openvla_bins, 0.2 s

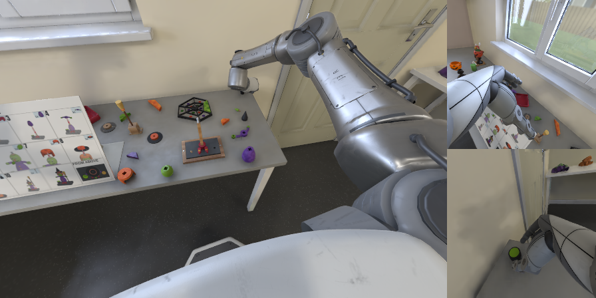R 117 -335 887, -21 -7 98, 97 -18 19, 29, tips 13 19 134, 16 82 135, 7 47 80, -11 43 71. L -500 -223 266, 27 -10 96, 94 24 -24, 104, tips 9 10 133, 25 -112 135, 6 -113 135, -11 -113 131. Base. Camera 552, 0 -60 -80

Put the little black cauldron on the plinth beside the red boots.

126 127 138 128 128 128 71 128 128 128 128 128 128 128 128 128 128 128 128 128 128 128 128 128 128 255 128 128 128 128 128 128 128 128 128 128 128 128 128 128 128
